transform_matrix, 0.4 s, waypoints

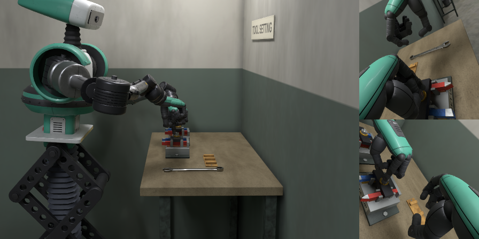R 404 -13 138, 20 16 -97, 75 61 26, 17, tips 17 24 106, 17 70 108, 7 43 74, -10 40 66, -22 39 59. L 399 94 92, 3 -30 -95, -34 89 -29, 0, tips 21 -44 80, 17 -50 125, 6 -44 75, -10 -40 66, -23 -39 60. Base. Camera 375 -1638 442, 3 98 -17, 100 -3 0
right matrix: -0.631 0.749 0.200 0.404 0.775 0.610 0.161 -0.013 -0.001 0.257 -0.966 0.138; gripper: 0.017; thumb: 0.017 0.024 0.106; index: 0.017 0.070 0.108; middle: 0.007 0.043 0.074; ring: -0.010 0.040 0.066; little: -0.022 0.039 0.059
left matrix: -0.940 -0.341 0.031 0.399 -0.334 0.893 -0.301 0.094 0.075 -0.294 -0.953 0.092; gripper: 0.000; thumb: 0.021 -0.044 0.080; index: 0.017 -0.050 0.125; middle: 0.006 -0.044 0.075; ring: -0.010 -0.040 0.066; little: -0.023 -0.039 0.060
base: 0.000 0.000 0.000

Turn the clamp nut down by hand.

right matrix: -0.631 0.749 0.200 0.405 0.776 0.611 0.160 -0.013 -0.002 0.256 -0.967 0.138; ring: -0.010 0.040 0.065; little: -0.021 0.039 0.060
left matrix: -0.940 -0.341 0.031 0.412 -0.334 0.893 -0.300 0.121 0.074 -0.293 -0.953 0.091; thumb: 0.021 -0.044 0.081; index: 0.017 -0.047 0.125
